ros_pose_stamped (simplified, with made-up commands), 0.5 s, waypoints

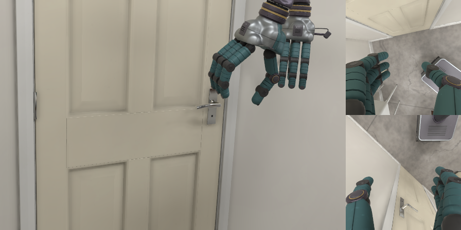R 526 -504 1148, 1 0 -100, 0 100 0, 202, tips 0 -119 232, 37 116 235, 0 116 235, -37 116 235. L 692 -89 1143, 34 -2 -94, -77 -58 -27, 110, tips 0 78 232, 37 -61 235, 0 -61 235, -37 -61 235. Camera 569 1327 1356, 22 -95 -21, -97 -23 5
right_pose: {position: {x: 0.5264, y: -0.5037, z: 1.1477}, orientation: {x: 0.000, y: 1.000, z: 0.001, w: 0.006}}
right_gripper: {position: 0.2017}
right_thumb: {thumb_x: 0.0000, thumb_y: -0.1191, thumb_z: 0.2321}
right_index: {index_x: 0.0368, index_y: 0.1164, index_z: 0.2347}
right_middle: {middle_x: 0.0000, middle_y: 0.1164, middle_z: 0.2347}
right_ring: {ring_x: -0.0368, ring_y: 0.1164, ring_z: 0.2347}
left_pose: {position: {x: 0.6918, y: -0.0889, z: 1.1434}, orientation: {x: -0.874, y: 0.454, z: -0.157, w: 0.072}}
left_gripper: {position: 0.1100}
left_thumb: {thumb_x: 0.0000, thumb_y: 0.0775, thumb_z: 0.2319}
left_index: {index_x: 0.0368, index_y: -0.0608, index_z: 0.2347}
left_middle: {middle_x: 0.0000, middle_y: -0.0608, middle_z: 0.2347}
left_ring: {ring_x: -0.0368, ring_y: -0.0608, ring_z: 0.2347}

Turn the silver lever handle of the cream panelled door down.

right_pose: {position: {x: 0.5216, y: -0.5057, z: 1.1474}, orientation: {x: 0.000, y: 1.000, z: 0.000, w: 0.000}}
right_thumb: {thumb_x: 0.0000, thumb_y: -0.1190, thumb_z: 0.2321}
right_index: {index_x: 0.0368, index_y: 0.1163, index_z: 0.2347}
right_middle: {middle_x: 0.0000, middle_y: 0.1163, middle_z: 0.2347}
right_ring: {ring_x: -0.0368, ring_y: 0.1163, ring_z: 0.2347}
left_pose: {position: {x: 0.7246, y: -0.1964, z: 1.1328}, orientation: {x: -0.766, y: 0.598, z: -0.219, w: 0.091}}
left_gripper: {position: 0.0691}
left_thumb: {thumb_x: 0.0000, thumb_y: 0.0561, thumb_z: 0.2319}
left_index: {index_x: 0.0369, index_y: -0.0382, index_z: 0.2348}
left_middle: {middle_x: 0.0000, middle_y: -0.0382, middle_z: 0.2348}
left_ring: {ring_x: -0.0369, ring_y: -0.0382, ring_z: 0.2348}
